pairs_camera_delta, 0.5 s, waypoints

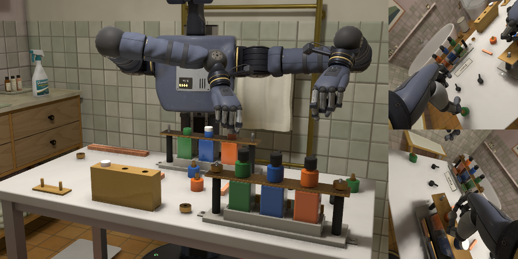R 105 12 1239, -1 97 23, 29 22 -93, 10, tips 17 29 107, 18 63 108, 6 45 62, -10 43 56, -22 42 51. L 327 -29 1116, 0 97 23, 61 -18 77, 36, tips 15 -12 112, 15 -82 113, 6 -43 74, -10 -40 66, -21 -39 60. Base. Camera 1277, 0 -97 -24

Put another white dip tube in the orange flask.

R: position x=+0 y=+1 z=+0 grip=+6 thumb thumb_x=-1 thumb_y=-5 thumb_z=+1 index index_x=+0 index_y=+5 index_z=+0 middle middle_x=+0 middle_y=+0 middle_z=+0 ring ring_x=+0 ring_y=+0 ring_z=+0 little little_x=+1 little_y=-1 little_z=+1 | L: position x=+0 y=+0 z=+0 grip=+1 thumb thumb_x=-1 thumb_y=+0 thumb_z=-1 index index_x=+0 index_y=+0 index_z=-1 middle middle_x=+0 middle_y=+0 middle_z=-1 ring ring_x=+0 ring_y=+0 ring_z=+0 little little_x=+0 little_y=+0 little_z=+0 | base forward=+0 left=+0 turn_left=+0.0
